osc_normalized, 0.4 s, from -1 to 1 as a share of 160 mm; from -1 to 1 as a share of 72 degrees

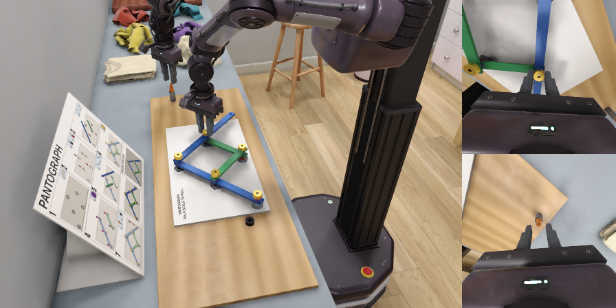R 556 -344 884, 0 0 -100, 65 -76 0, 29. L 468 -37 854, 0 0 -100, 71 -70 0, 23. Base. Camera 540 924 1541, -12 -77 -63, -98 18 -3

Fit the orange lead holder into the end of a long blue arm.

[0.000, 0.000, 0.000, 0.000, 0.000, 0.000, 0.48, 0.000, -0.002, 0.000, -0.001, 0.001, -0.246, 1.00, 0.000, 0.000, 0.000]
